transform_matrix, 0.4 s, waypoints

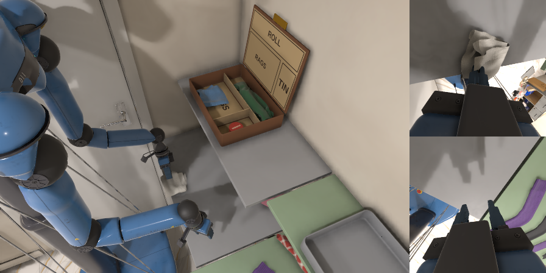R 405 -238 113, 21 0 -98, 69 -71 15, 46. L 353 123 39, 0 -40 -92, -13 -91 40, 3. Base. Camera 303 -669 1196, 20 63 -75, 93 -36 -5
right matrix: 0.690 0.693 0.208 0.405 0.709 -0.706 -0.001 -0.238 0.147 0.148 -0.978 0.113; gripper: 0.046
left matrix: 0.992 -0.126 0.000 0.353 -0.115 -0.908 -0.403 0.123 0.050 0.400 -0.915 0.039; gripper: 0.003
base: 0.000 0.000 0.000

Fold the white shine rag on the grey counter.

right matrix: 0.690 0.693 0.208 0.405 0.708 -0.706 -0.001 -0.238 0.146 0.148 -0.978 0.113
left matrix: 0.992 -0.126 0.000 0.352 -0.115 -0.905 -0.411 0.126 0.051 0.408 -0.912 0.038; gripper: 0.000
